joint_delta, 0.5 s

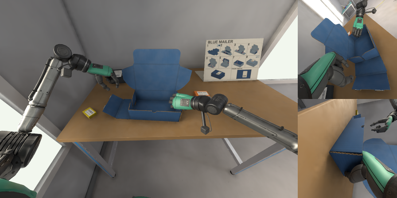R joints 62 47 -65 108 59 -37 -49, 574 -54 27, 71 4 -70, -2 100 4, 3, tips 10 39 123, 22 56 124, 3 58 125, -13 60 122, -27 61 109. L joints 47 46 -7 95 83 -91 -44, 539 287 139, 17 -8 -98, -43 89 -14, 17, tips 15 -25 124, 16 -70 125, 7 -43 74, -10 -41 65, -21 -39 59. Torso joints 220. Base. Camera 152 17 419, 75 15 -65, 18 -98 -3

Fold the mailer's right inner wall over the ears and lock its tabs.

R469506494498444544503497t510535481i498485494m501490496r501494498l500500500 L533505499435518465533501t500500500i500500500m500500500r500500500l500500500 T499 B500500500
